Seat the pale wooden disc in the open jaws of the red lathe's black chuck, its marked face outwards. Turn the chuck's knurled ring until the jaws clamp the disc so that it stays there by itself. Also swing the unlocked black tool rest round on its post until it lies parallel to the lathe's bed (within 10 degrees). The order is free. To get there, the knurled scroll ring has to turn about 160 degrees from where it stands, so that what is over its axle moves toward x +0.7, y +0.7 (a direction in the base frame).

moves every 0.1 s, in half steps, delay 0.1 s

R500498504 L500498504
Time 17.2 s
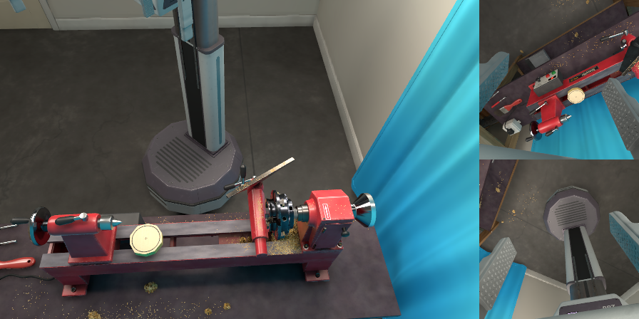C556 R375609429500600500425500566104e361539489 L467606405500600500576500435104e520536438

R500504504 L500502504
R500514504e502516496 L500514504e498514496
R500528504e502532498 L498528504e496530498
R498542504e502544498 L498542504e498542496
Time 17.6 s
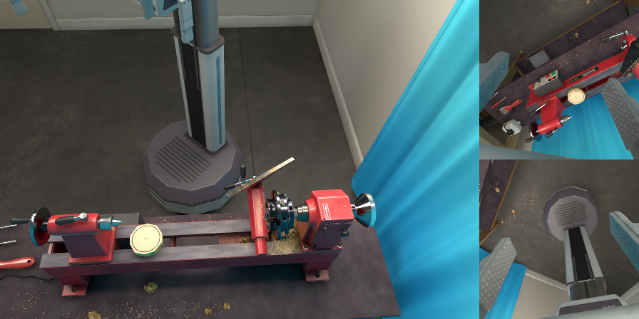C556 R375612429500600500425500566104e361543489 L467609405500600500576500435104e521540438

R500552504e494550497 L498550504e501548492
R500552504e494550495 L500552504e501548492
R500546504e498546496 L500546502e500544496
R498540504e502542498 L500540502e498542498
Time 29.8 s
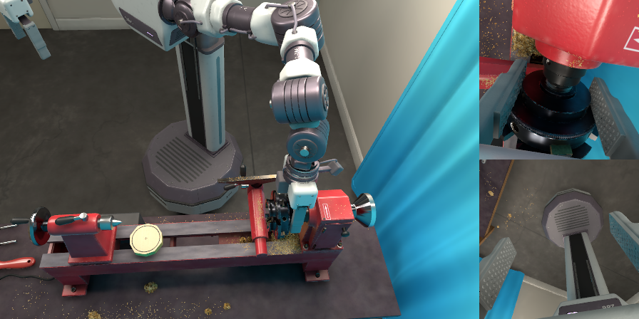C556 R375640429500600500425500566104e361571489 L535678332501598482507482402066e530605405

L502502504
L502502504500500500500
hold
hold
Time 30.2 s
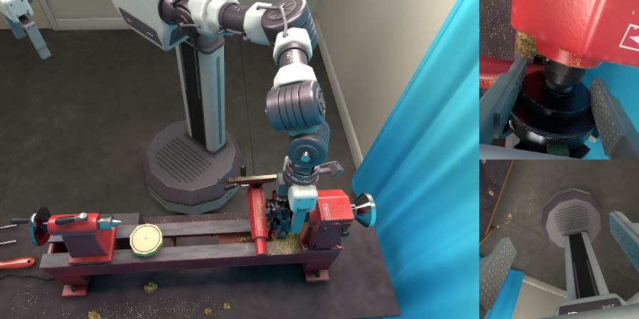C556 R375640429500600500425500566104e361571489 L535678332501598482507482402066e529605405

L502502504500500500513
hold
hold
hold
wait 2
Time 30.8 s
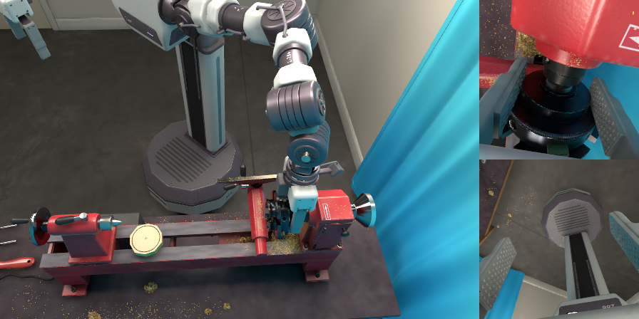C556 R375640429500600500425500566104e361571489 L536678332501598482507482402069e529605405

hold
hold
L499494506496500498500
L500494504486500497500e532504527
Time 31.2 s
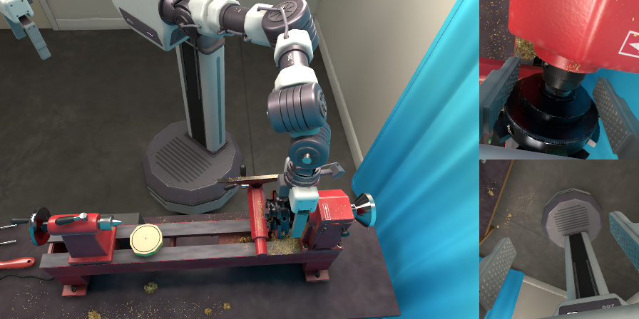C556 R375640429500600500425500566104e361571489 L536678332501598482507482402079e530606406

L502496500476500498500e554512548
L500494500472500498500e557516553
L500492498470500499500e551512556
L500492496460500497500e552502572
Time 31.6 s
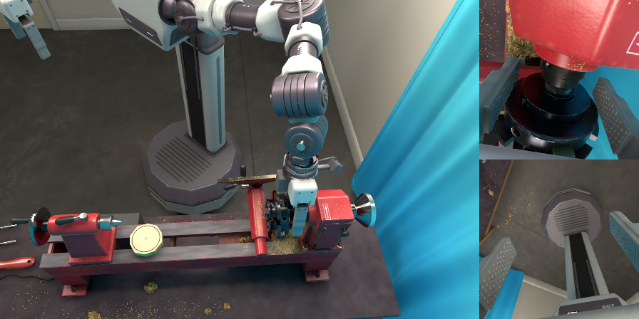C556 R375640429500600500425500566104e361571489 L536678331502594466506466406079e542608417

L500492496451500496500e558506587
R498500504 L498494498446500497500e556518590
L500492496440500497500
L500492498440500497500
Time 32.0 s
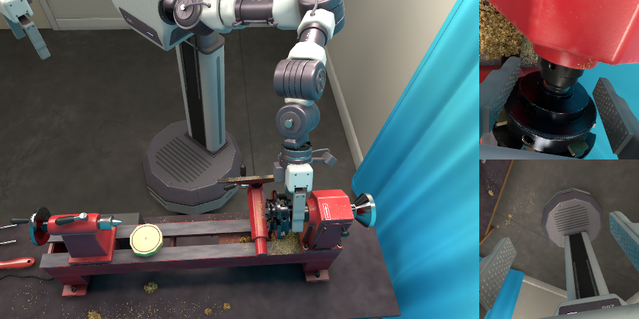C556 R375640429500600500425500566104e361571489 L536677330505576436505436424079e553610435

L500490498442500497500
L500492500460500497500
L500496502482500498479
hold
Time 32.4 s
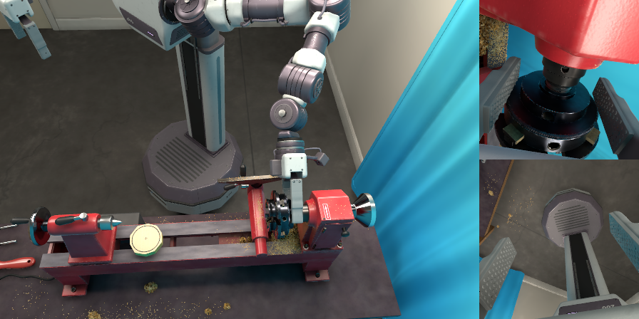C556 R375640429500600500425500566104e361571489 L536675329506551414504414450079e558616445

hold
hold
hold
hold
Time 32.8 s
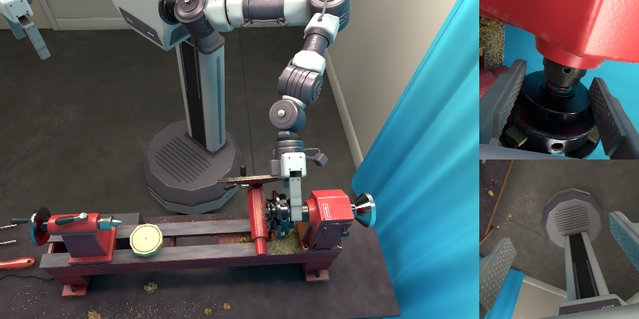C556 R375640429500600500425500566104e361571489 L536676329506550414503413450067e558616445

hold
L500498504518500502500
L501502506542500502500
L501504508556500503500
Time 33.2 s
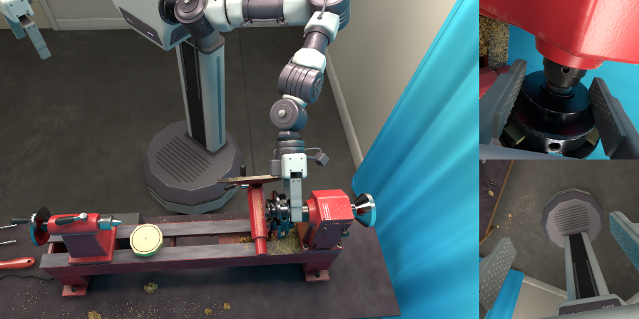C556 R375640429500600500425500566104e361571489 L536676329505562422504422438067e556613441

L501502508558500503500
L501502508552500502500
L503500506546500502500
L503500508542500502500e447500414
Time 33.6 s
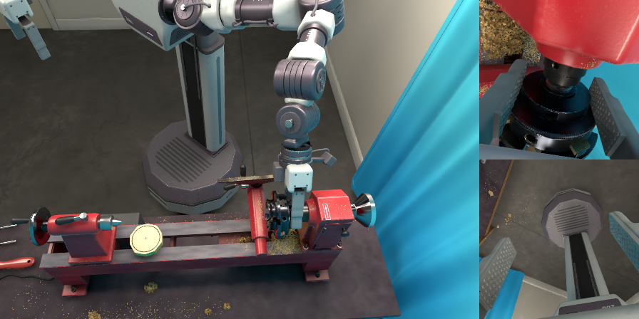C556 R375640429500600500424500566104e361571489 L536677331503588452506452412066e547608424

L503500508536500503500
L503500508530500501500
L503500508528498502500
L503500508526498500500
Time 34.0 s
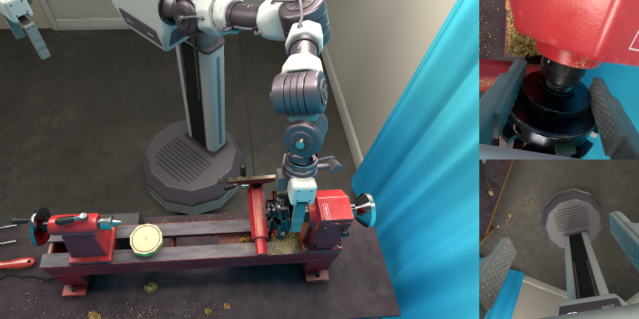C556 R375640429500600500425500566104e361571489 L535678332501597478507478403067e534605410

L503500506516498499500
hold
hold
L502500504500500500500
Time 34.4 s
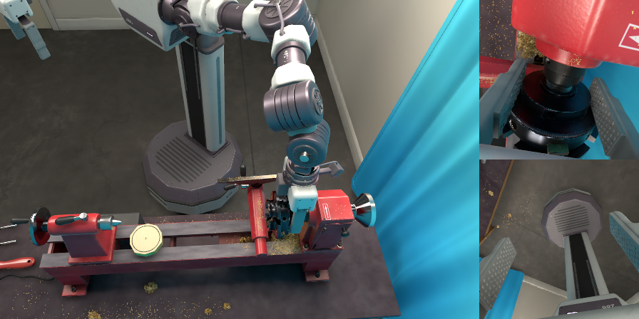C556 R375640429500600500425500566104e361571489 L535678332501598482507482402067e528603406

hold
hold
L502500504500500500512
hold
hold
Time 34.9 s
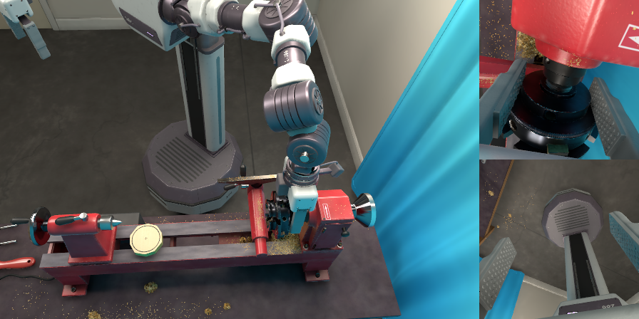C556 R375640429500600500425500566104e361571489 L536678332501598482507482402073e528603405

hold
hold
L498496504492500499500e515500513
L500496502480500498500e545504538
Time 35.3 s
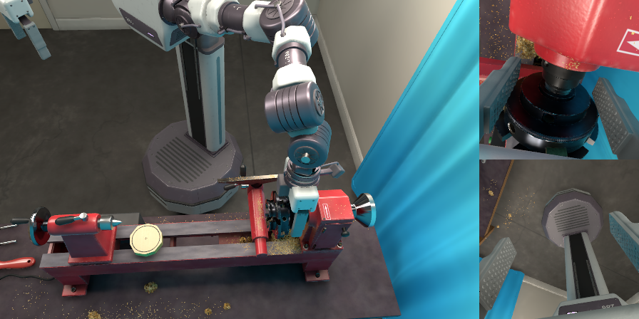C556 R375640429500600500425500566104e361571489 L536678332501598482507482402079e530603407

L502496500472500498500
L502494500468500499500e562514563
L500494496460500497500e557502575
L500492496450500496500e558500587
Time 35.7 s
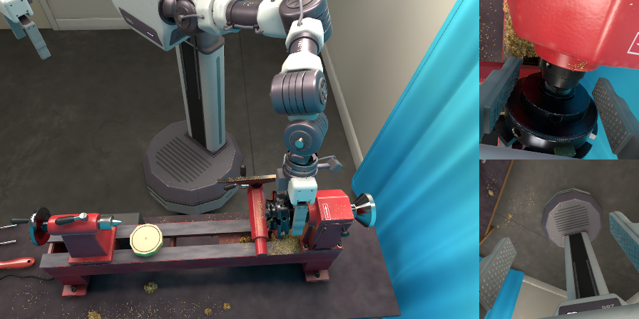C556 R375640429500600500425500566104e361571489 L536678331503593463506463407079e543605421

L498492496444500497500
L498492498442500497500
L498492496442500497500
L500492496439500495500
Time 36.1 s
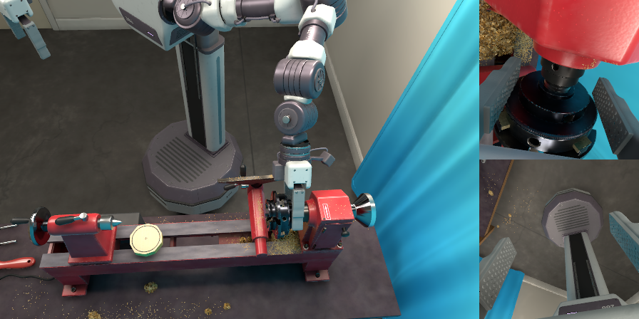C556 R375640429500600500425500566104e361571489 L536676329505570429505429430079e554609438

L500492500454500498500
L502494504478498500479
hold
hold
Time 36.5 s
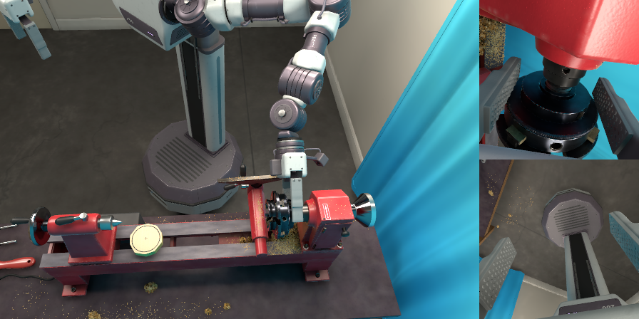C556 R375640429500600500425500566104e361571489 L536675329506550414504413450075e557614444

hold
hold
hold
hold
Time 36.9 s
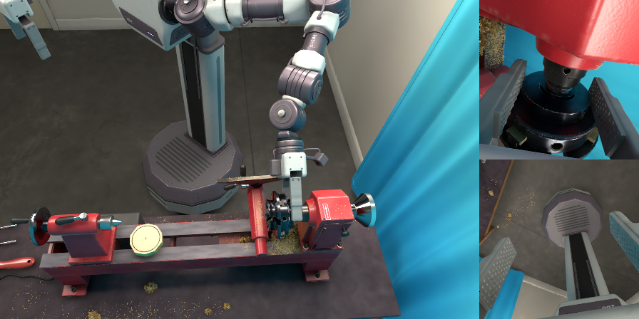C556 R375640429500600500425500566104e361571489 L536676329506550414504414450066e557614444

L498498502514502501500
L498502504536502501500
L501504506552500502500
L501504506558500501500
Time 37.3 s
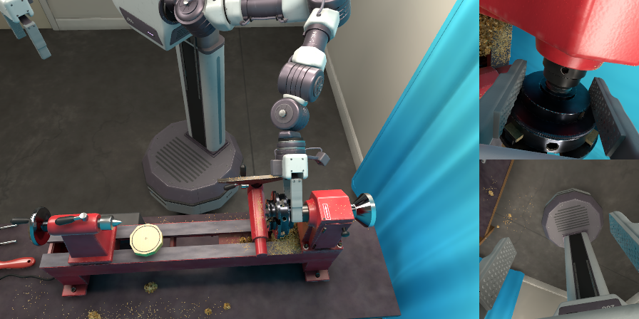C556 R375640429500600500425500566104e361571489 L536676329505564424505424436067e553609438

L501504508558500503500
L501502508556500503500
L501502508550500504500
L501502508540500503500
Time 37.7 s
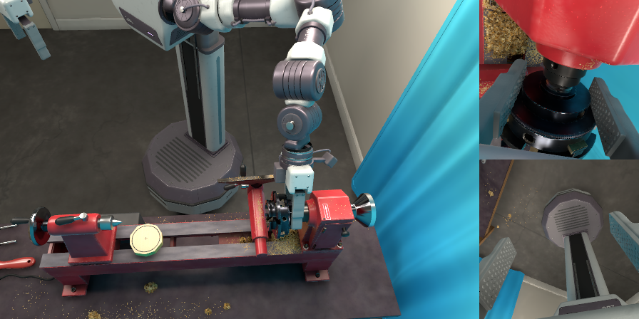C556 R375640429500600500425500566104e361571489 L536677331503591458506458410066e542604419

L501500508532500501500
L501500508530500501500
L501500506520500500500
hold
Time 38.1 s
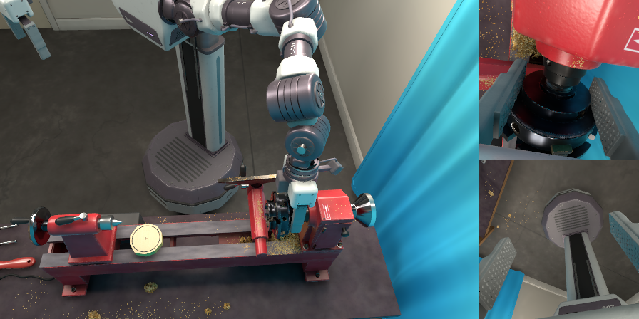C556 R375640429500600500425500566104e361571489 L536678332500598481507481402066e529601407

hold
hold
hold
L500500502500500500521
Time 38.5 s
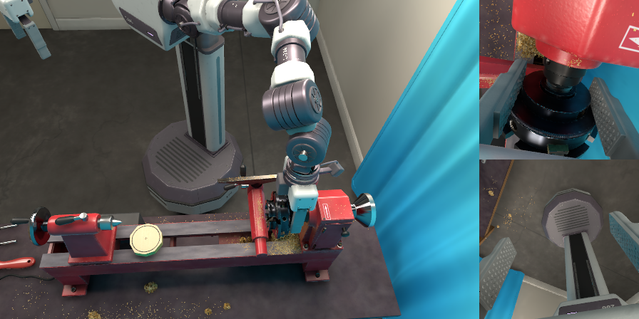C556 R375640429500600500425500566104e361571489 L536678332501598482507482402066e528601407

hold
hold
hold
hold
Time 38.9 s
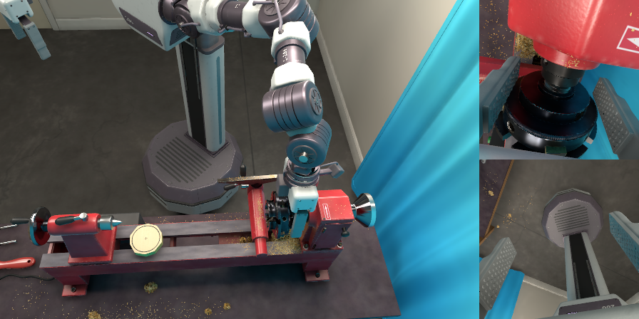C556 R375640429500600500425500566104e361571489 L536678332501598482507482402087e528601406

hold
L501484508
L499458512
L497430516e477456510
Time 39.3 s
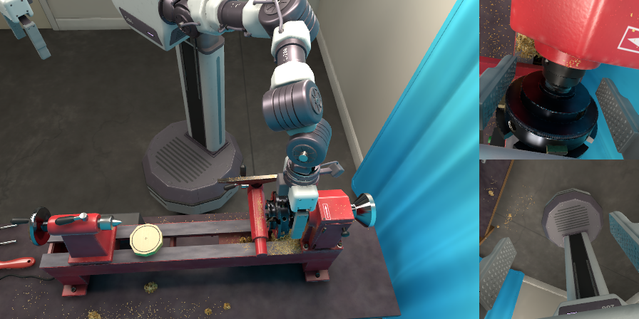C556 R375640429500600500425500566104e361571489 L536676332501598482507482402088e528599407

L494410521498502498500e467440517
L482414522496508494504e470438525
L459442516491520487500e489452531
L436474507488534477500
